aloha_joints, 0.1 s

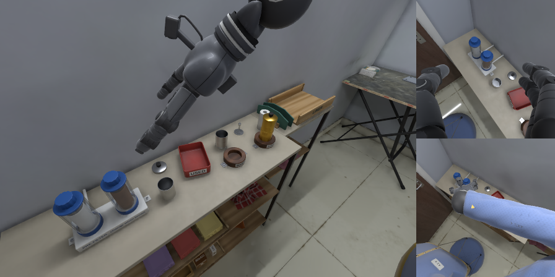R joints 124 33 -104 139 -51 -18 -115, 616 68 410, 50 49 -71, 67 -74 -3, 135, tips 0 -80 177, 15 77 178, -15 77 178. Torso joints 783. Base. Camera 332 200 620, 55 -50 -68, -68 -73 -1
[2.159, 0.572, -1.821, 2.423, -0.898, -0.319, -2.007, 0.89, 0.000, -0.080, 0.177, 0.015, 0.077, 0.178, -0.015, 0.077, 0.178, 0.783, 0.000, 0.000, 0.000]

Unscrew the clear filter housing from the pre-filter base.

[2.151, 0.521, -1.823, 2.368, -0.931, -0.265, -1.619, 0.78, 0.000, -0.073, 0.177, 0.015, 0.066, 0.178, -0.015, 0.066, 0.178, 0.783, 0.000, 0.000, 0.000]
